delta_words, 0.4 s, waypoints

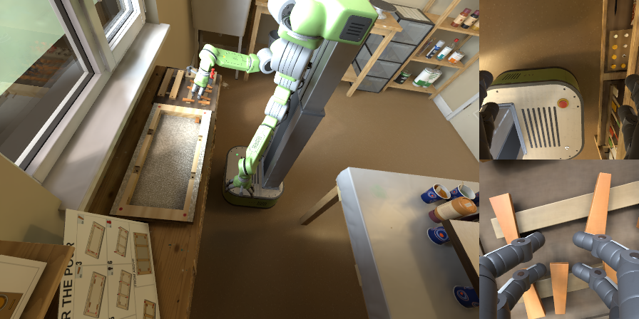R -119 817 989, -23 97 7, 26 0 97, 27, tips 18 -21 146, 18 22 147, -18 21 146, -18 -22 147. L 152 1064 524, 0 100 0, -99 0 16, 126, tips 18 74 147, 18 -74 147, -18 -74 147, -18 74 147. Base. Camera 1636, 12 82 56, 99 -14 0

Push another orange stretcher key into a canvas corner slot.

R down 6 tipaway 0 close 2t500502500i500498500m500498500r500502500 L tipaway 0
